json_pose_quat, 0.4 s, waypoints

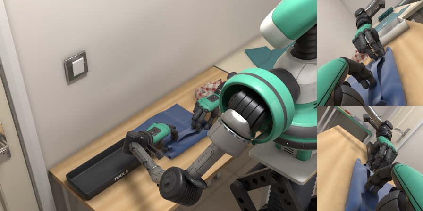R 395 -23 30, 4 45 -89, 9 89 46, 40, tips 16 20 124, 24 74 125, 6 74 126, -10 40 66, -21 39 60. L 419 131 30, 5 -46 -89, -9 88 -46, 39, tips 16 -20 125, 24 -74 125, 6 -74 125, -10 -40 66, -22 -39 59. Base. Camera -501 1024 1227, 58 -53 -62, -69 -72 -3
{"right": {"position": [0.395, -0.023, 0.030], "rotation": [0.007, 0.050, 0.971, 0.235], "gripper": 0.040, "thumb": [0.016, 0.020, 0.124], "index": [0.024, 0.074, 0.125], "middle": [0.006, 0.074, 0.126], "ring": [-0.010, 0.040, 0.066], "little": [-0.021, 0.039, 0.060]}, "left": {"position": [0.419, 0.131, 0.030], "rotation": [0.016, -0.048, 0.970, -0.236], "gripper": 0.039, "thumb": [0.016, -0.020, 0.125], "index": [0.024, -0.074, 0.125], "middle": [0.006, -0.074, 0.125], "ring": [-0.010, -0.040, 0.066], "little": [-0.022, -0.039, 0.059]}, "base": [0.000, 0.000, 0.000]}

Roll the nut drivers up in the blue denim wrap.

{"right": {"position": [0.417, -0.024, 0.029], "rotation": [0.007, 0.049, 0.971, 0.235], "gripper": 0.042, "thumb": [0.015, 0.017, 0.124], "ring": [-0.010, 0.040, 0.065]}, "left": {"position": [0.437, 0.131, 0.029], "gripper": 0.042, "thumb": [0.015, -0.018, 0.125], "ring": [-0.010, -0.040, 0.065], "little": [-0.021, -0.040, 0.059]}}
